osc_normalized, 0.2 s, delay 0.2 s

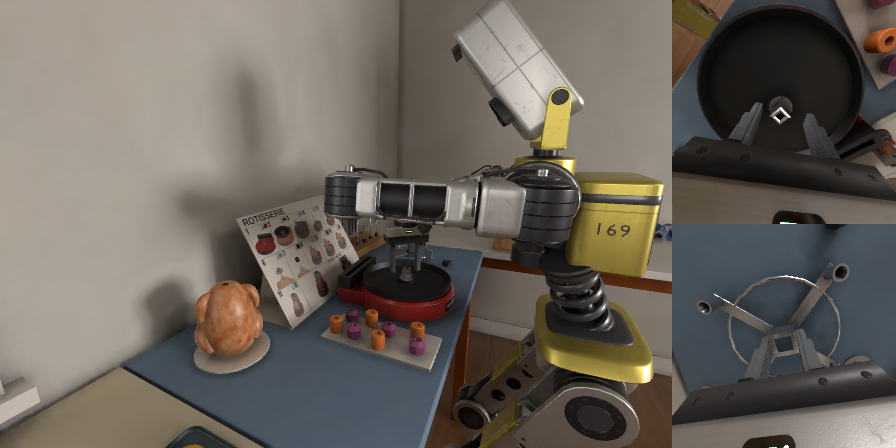R 425 -370 41, 0 0 -100, -40 92 0, 34. L 331 -29 103, 0 -1 -100, 79 61 0, 59. Base. Camera 63 768 435, 51 -83 -24, -86 -51 -3

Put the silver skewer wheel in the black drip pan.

[-0.072, 0.239, 0.150, -0.004, -0.005, 0.220, 1.00, 0.163, 0.244, 0.070, 0.002, 0.011, 0.325, -0.06, 0.000, 0.000, 0.000]
